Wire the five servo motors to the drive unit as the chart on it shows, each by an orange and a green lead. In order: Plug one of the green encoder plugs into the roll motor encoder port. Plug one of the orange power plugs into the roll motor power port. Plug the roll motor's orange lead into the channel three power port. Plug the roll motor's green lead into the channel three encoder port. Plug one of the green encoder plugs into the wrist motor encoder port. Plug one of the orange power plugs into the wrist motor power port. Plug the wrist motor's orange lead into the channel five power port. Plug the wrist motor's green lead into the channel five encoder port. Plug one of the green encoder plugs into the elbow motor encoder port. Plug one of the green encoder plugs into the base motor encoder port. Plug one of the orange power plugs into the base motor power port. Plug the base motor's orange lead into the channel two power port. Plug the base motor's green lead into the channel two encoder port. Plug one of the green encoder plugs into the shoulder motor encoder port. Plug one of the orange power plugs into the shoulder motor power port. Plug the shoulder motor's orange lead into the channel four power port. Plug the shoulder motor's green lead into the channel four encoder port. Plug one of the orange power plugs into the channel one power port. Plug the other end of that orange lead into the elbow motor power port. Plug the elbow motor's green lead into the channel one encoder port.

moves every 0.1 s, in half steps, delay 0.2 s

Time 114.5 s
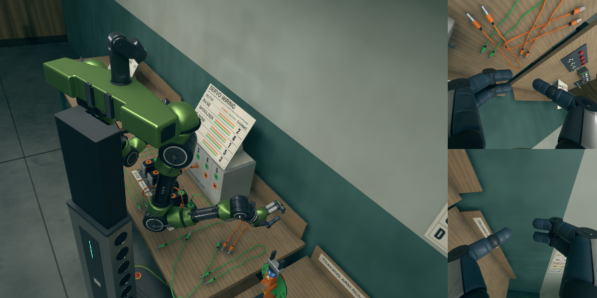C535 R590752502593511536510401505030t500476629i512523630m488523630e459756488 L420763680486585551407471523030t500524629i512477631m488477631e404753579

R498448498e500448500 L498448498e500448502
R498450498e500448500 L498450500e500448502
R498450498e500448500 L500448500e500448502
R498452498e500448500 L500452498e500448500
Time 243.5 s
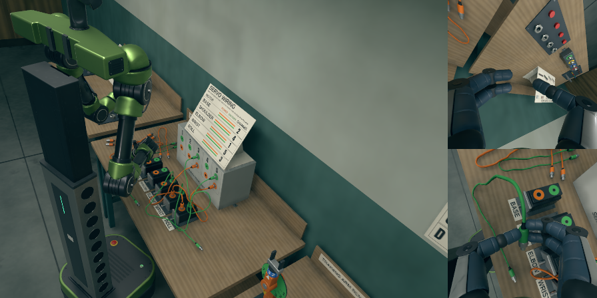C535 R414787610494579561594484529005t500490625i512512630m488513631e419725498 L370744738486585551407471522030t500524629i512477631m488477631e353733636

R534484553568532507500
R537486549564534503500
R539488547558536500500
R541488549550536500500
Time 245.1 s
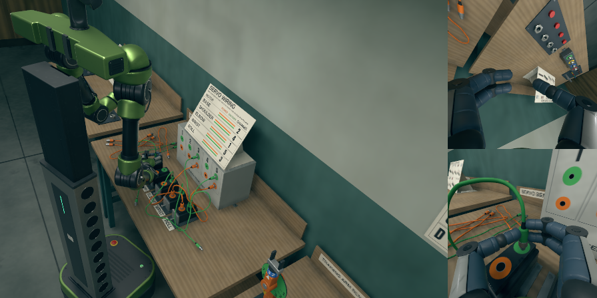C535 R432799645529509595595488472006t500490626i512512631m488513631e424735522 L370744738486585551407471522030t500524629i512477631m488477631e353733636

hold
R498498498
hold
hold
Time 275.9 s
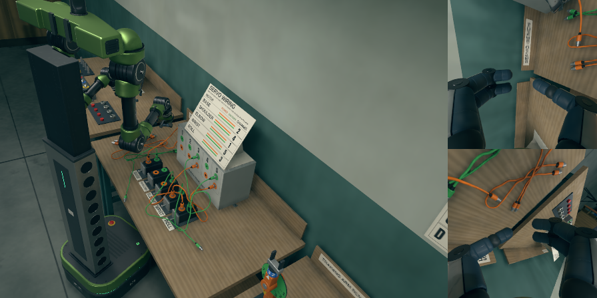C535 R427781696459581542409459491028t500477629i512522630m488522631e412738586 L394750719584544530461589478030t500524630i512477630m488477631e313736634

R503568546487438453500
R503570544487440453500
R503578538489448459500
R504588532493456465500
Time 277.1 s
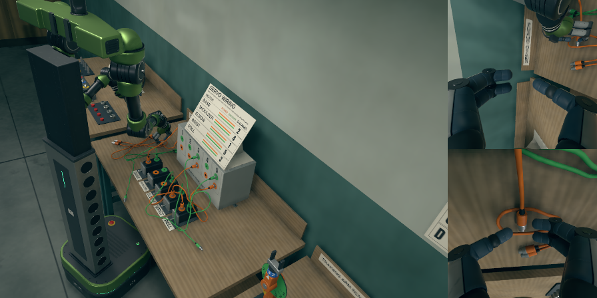C535 R429822709485598512421496438028t500477629i512522630m488522631e415734612 L394750719584544530461589478030t500524630i512477630m488477631e313736634

hold
R502504494496506498500
R505510490492512493500
R505516488490514493500
R503522488492514493500
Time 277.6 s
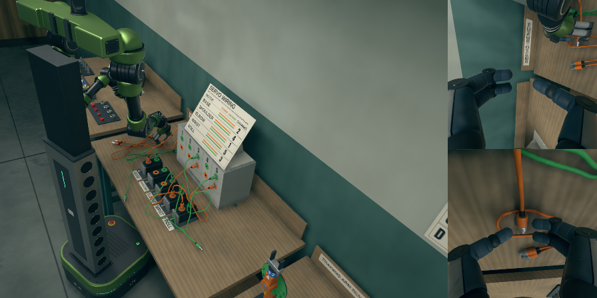C535 R429823709486598511420496440028t500477629i512522630m488522631e415734612 L394750719584544530461589478030t500524630i512477630m488477631e313736634

R501528492494508496500
R500532496
R500526496
hold
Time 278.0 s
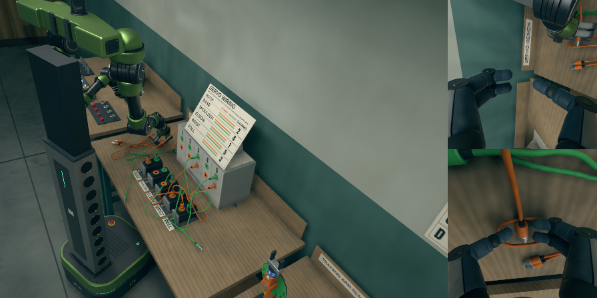C535 R430828707490599508416496446028t500477629i512522630m488522631e414733616 L394750719584544530461589478030t500524630i512477630m488477631e313736634

hold
Ri500499502
hold
hold
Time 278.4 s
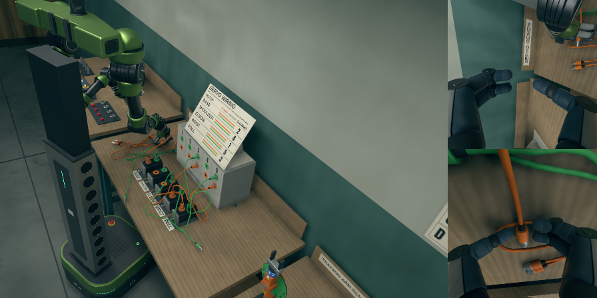C535 R430829707491599507416496446028t500477629i512523629m488522631e414732618 L394750718584544530461589478030t500524630i512477630m488477631e313736634

hold
Ri500499503
hold
hold
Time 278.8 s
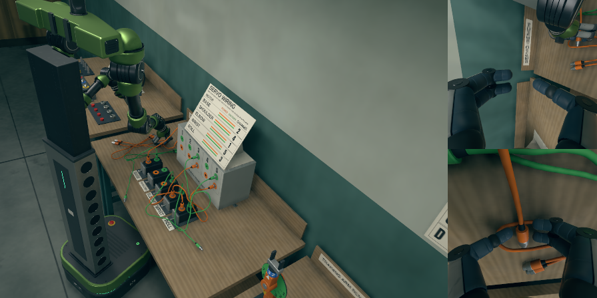C535 R430829707491599507416496446028t500477629i512523629m488522631e414732618 L394750718584544530461589478030t500524630i512477630m488477631e313736634

Ri500499503
hold
hold
R498504500t500505500i500500502m500495500
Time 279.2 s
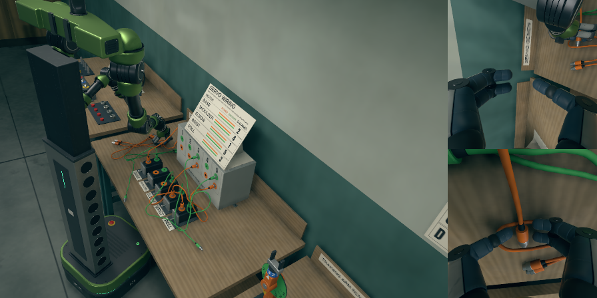C535 R430829707491599507416496446028t500477629i512523630m488522631e414732618 L394750718584544530461589478030t500524630i512477630m488477631e313736634

R498504504i500501501
Rt500505500m500495500
R498506504t500505500m500495500
Rt500505500m500495500
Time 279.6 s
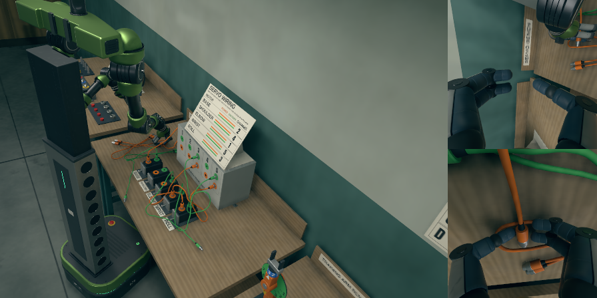C535 R430829708491599507416496446022t500481629i512522629m488519631e414732618 L394750718584544530461589478030t500524630i512477630m488477631e313736634

Rt500505500i500501502m500495500
Rt500504498i500498501m500497498
Rt500512492i500491498m500490494
Rt500518485i500485495m500484490
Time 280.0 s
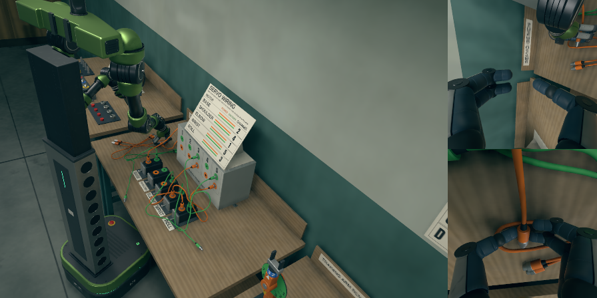C535 R430830708491599507416496446017t500485630i512523628m488515631e414732619 L394750718584544530461589478030t500524630i512477630m488477631e313736634

Rt500519485i500484495m500483490
Rt500516488m500482490
Rt500515490
hold
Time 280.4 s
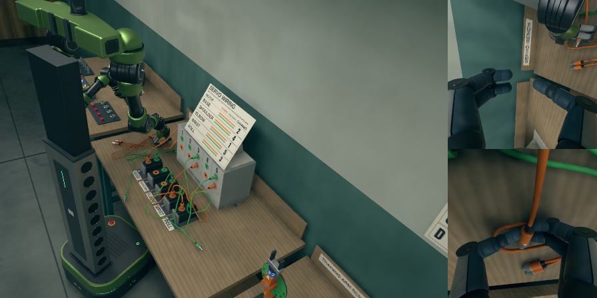C535 R429830708491599507416496446009t500490625i512518627m488516631e414732619 L394750719584544530461589478030t500524630i512477630m488477631e313736634

hold
R500476498
R500448498
R500418500t500514492i500489496m500483491
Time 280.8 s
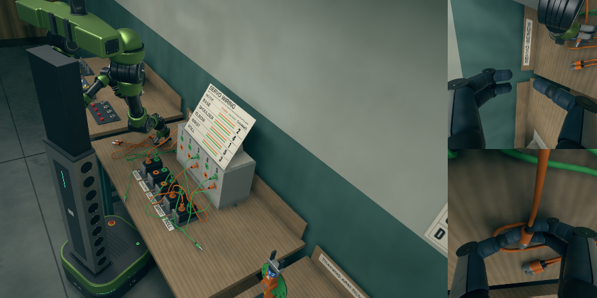C535 R429830708491599507416496446009t500490625i512518627m488516631e414732619 L394750719584544530461589478030t500524630i512477630m488477631e313736634

R498400496t500511494i500492497m500485492
R499390490502504500500t500512493i500491497m500484492
R500386478504512498500t500514491i500489496m500483491
R501382454508526499500t500516489i500488494m500481489
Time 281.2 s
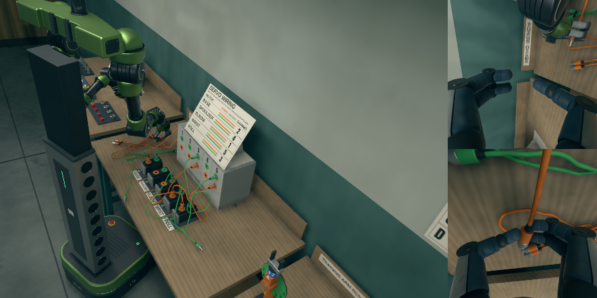C535 R430816708491599508416496446010t500490626i512518628m488516631e414734613 L394750719584544530461589478030t500524630i512477630m488477631e313736634

R503382426510540497500
R507388400512550495500i500487494
R510396384510554495500
R515404377510556495500
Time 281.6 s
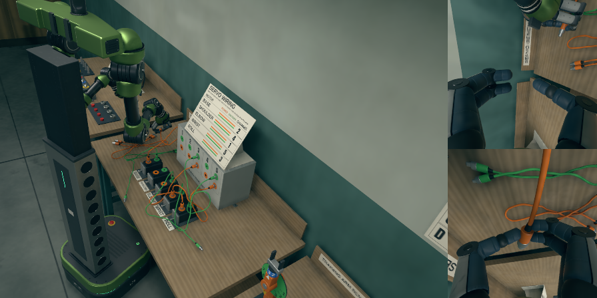C535 R430796700494599514408500460009t500490626i512518628m488516631e413737601 L394750719584544530461589478030t500524630i512477630m488477631e313736634

R521410375508556495500
R539418377508558495500
R557428380507558492500
R571444379505558492500
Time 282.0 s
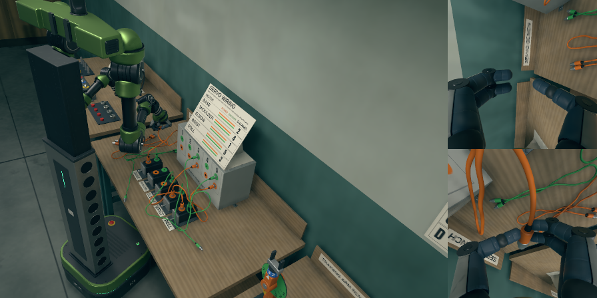C535 R433779679503598522400505492009t500490626i512518628m488516631e412738583 L394750718584544530461589478030t500524630i512477630m488477631e313736634

R579460377503556492500
R583478374501556490500
R586492372499554490500
R591504380497556488500
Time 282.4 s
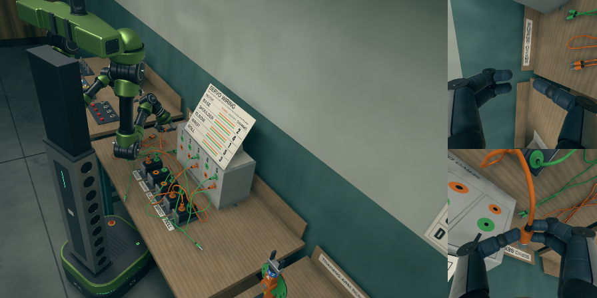C535 R446770659514596522404508526009t500490626i512518628m488516631e410736569 L394750719584544530461589478030t500524630i512477630m488477631e313736634

R598514395497554486500
R588536424497544488500
R570558453497532492500
R544576479498518494500
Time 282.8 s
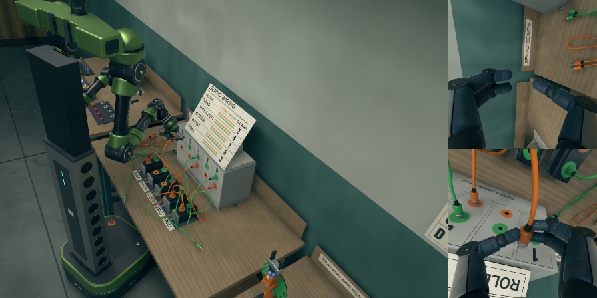C535 R462771639526595516417514555009t500490626i512518628m488516631e403734561 L394749718584544530461589478030t500524630i512477630m488477631e313736634

R527588494
R514592501
R510592503
R508584503
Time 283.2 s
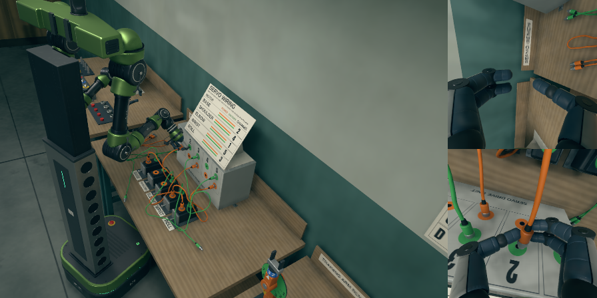C535 R470784636530595512424516563009t500490626i512518628m488516631e400734563 L394750719584544530461589478030t500524630i512477630m488477631e313736634

R506574502
R502548502
hold
R498506498500500500500t500514491i500488495m500482490
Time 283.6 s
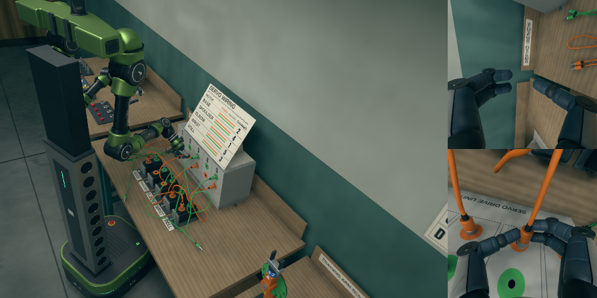C535 R471798637531594512424517563009t500490626i512518628m488516631e401735565 L394750718584544530461589478030t500524630i512477630m488477631e313736634

Rt500511494i500491497m500485492
Ri500492497
Rt500511494
R500498500m500485492
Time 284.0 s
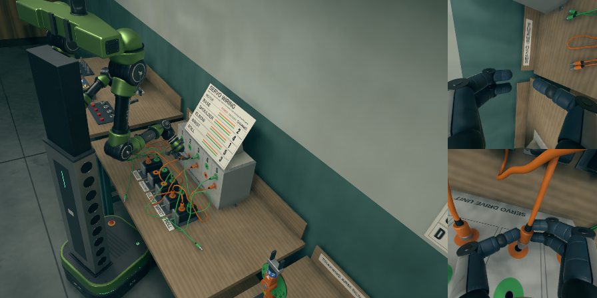C535 R471800637531594512424517563010t500490626i512518629m488516631e401735566 L394750718584544530461589478030t500524630i512477630m488477631e313736634

hold
R504498500498500502500
R508496499495500508500
R512496499495502510500
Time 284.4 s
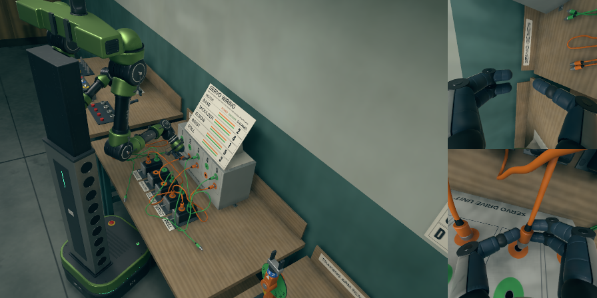C535 R472800637531595511424517563010t500490626i512518629m488516632e401735566 L394750718584544530461589478030t500524630i512477630m488477631e313736634

R514496501
R512498503
R508502505498500500500
R506502504
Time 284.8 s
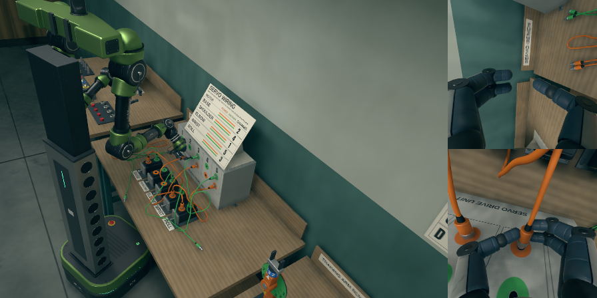C535 R474799637526596509424515563010t500490626i512518629m488516632e402736569 L394750718584544530461589478030t500524630i512477630m488477631e313736634

hold
R504500502t500512493i500491496m500484492
R506500502t500514491i500489495m500483491
Rt500516489i500487494m500481489
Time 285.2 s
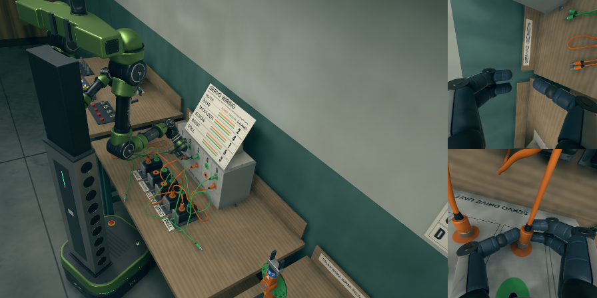C535 R475800638527596508424516563010t500490626i512518629m488516632e403736571 L394750719584544530461589478030t500524630i512477630m488477631e313736634

Rt500516488m500480488
hold
Rm500480489
hold
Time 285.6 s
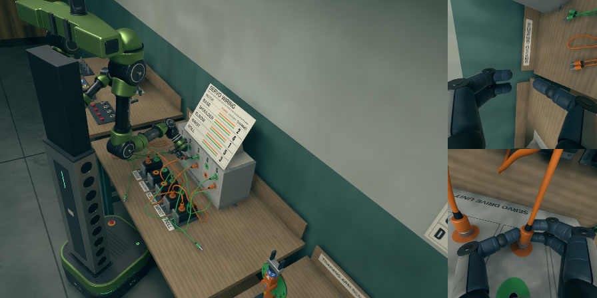C535 R475800638527596508424516563009t500490626i512518629m488516631e403736571 L394750718584544530461589478030t500524630i512477630m488477631e313736634

hold
R508498505
R513498509
R519498511
R521498514
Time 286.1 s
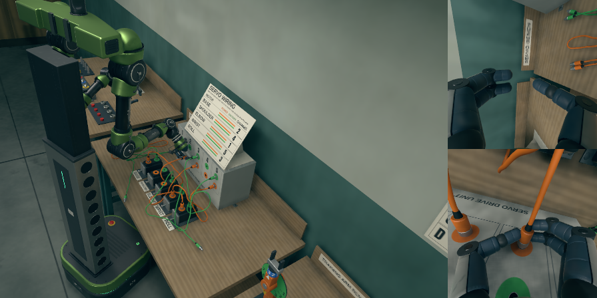C535 R475800638527596508424516563009t500491626i512518629m488516632e403736571 L394750718584544530461589478030t500524630i512477630m488477631e313736634

hold
hold
R510498505
R504498502
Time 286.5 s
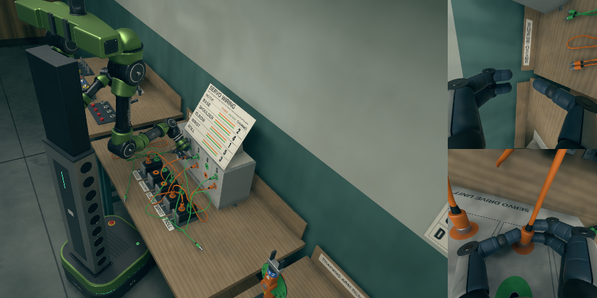C535 R477800639527596508424516563009t500491625i512518629m488516632e404737573 L393749718584544530461589478030t500524630i512477630m488477631e313736634

R500498500
R496500498
R496500496
hold
Rt500512493i500489495m500482490
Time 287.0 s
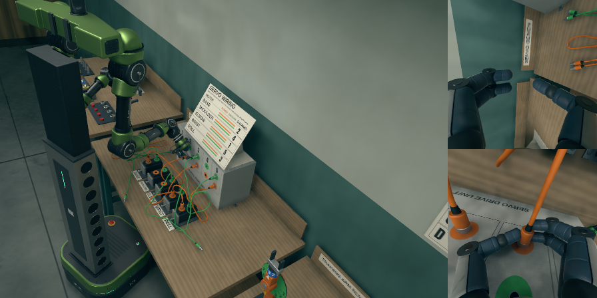C535 R477800639527596508424516563009t500491625i512518629m488516632e404736572 L394750718584544530461589478030t500524630i512477630m488477631e313736634

Rt500510495i500491496m500484492
Rt500511494i500490496m500484491
Rt500513492i500489495m500482490
R498500498t500511493i500490496m500484491
R500500498t500501498i500496498m500493495
Rt500490503i500503501m500503498
Rt500486504i500505502m500507499
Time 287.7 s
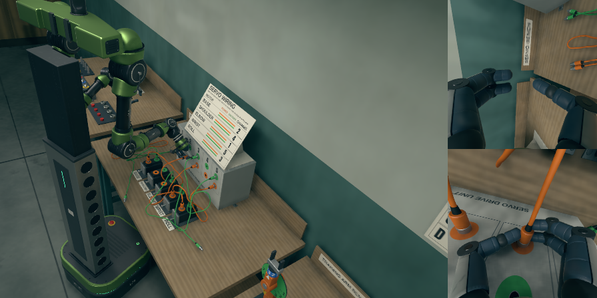C535 R476799639527596508424516563009t500490626i512518629m488516632e404736572 L394750719584544530461589478030t500524630i512477630m488477631e313736634

R496486498t500485504i500506502m500507499
R484460493t500491502i500505501m500506499
R479432490t500497500i500502500m500502500
R479410490
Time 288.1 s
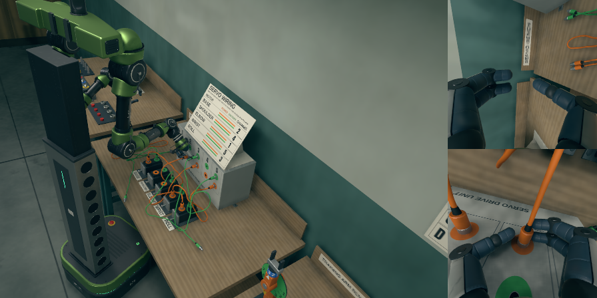C535 R476799639527596508424516563026t500478629i512522631m488521631e403736572 L394750719584544530461589478030t500524630i512477630m488477631e313736634

R482398493t500501500i500499500
R487394491500502500500
R492396469502510498500
R497398436506524494500
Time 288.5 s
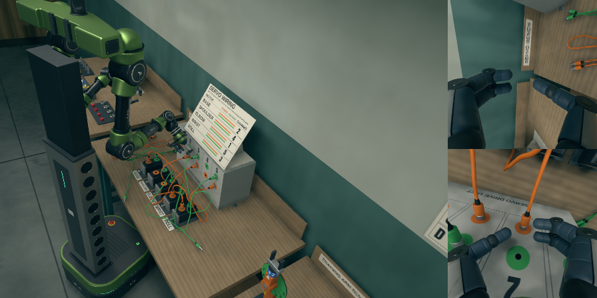C535 R473785637527596509424516563031t500475629i512524631m488524631e402736569 L394750718584544530461589478030t500524630i512477630m488477631e313736634

R513410403511540491500
R539424383511552489500
R561442372511560489500
R572460367511566487500
